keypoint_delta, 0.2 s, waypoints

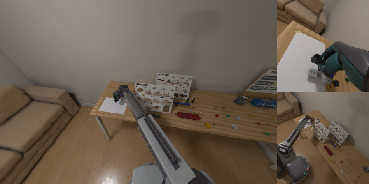R -240 773 709, 0 100 0, -86 0 52, 15, tips 14 32 122, 23 62 123, 6 62 123, -8 29 64, -17 31 57. Base. Camera 872, 0 68 73, 100 0 0

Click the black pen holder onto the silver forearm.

R525507478485501510510501494t502517494i499493498m500491496r499500498l501500501 B500500500
